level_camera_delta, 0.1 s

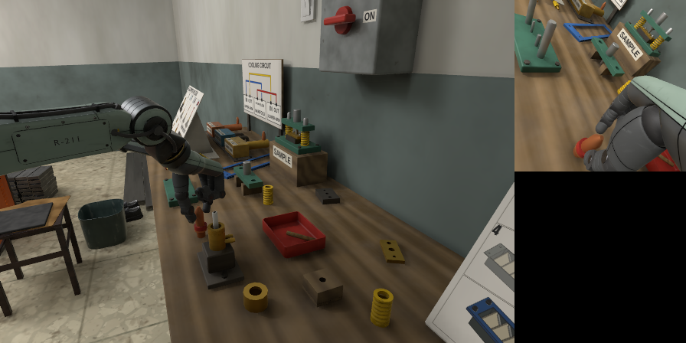R -141 327 626, 0 100 0, 52 0 85, 16, tips 19 31 149, 20 80 150, 8 52 90, -13 49 80. Camera 396, -1 35 94, 100 3 0

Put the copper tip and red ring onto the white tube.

R500504500500500500493t500505500i501494500m500500500r500500500
